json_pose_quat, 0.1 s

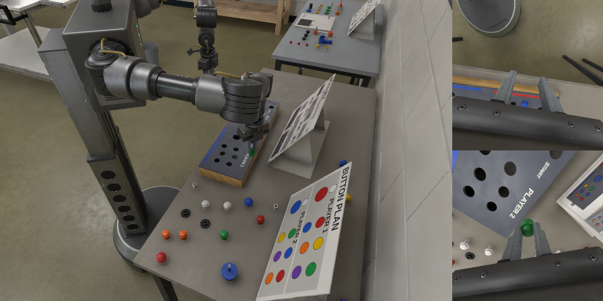R 496 -264 143, 0 0 -100, 96 28 0, 20. L 402 180 202, 0 1 -100, 61 79 1, 40. Base. Camera 251 -1011 907, 13 70 -70, 98 -20 -1
{"right": {"position": [0.496, -0.264, 0.143], "rotation": [0.001, -0.601, -0.799, 0.002], "gripper": 0.020}, "left": {"position": [0.402, 0.180, 0.202], "rotation": [0.001, 0.325, 0.946, 0.004], "gripper": 0.040}, "base": [0.000, 0.000, 0.000]}

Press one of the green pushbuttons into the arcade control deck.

{"right": {"position": [0.514, -0.204, 0.145], "rotation": [0.000, -0.601, -0.799, 0.000], "gripper": 0.000}, "left": {"rotation": [0.000, 0.326, 0.945, 0.003]}}
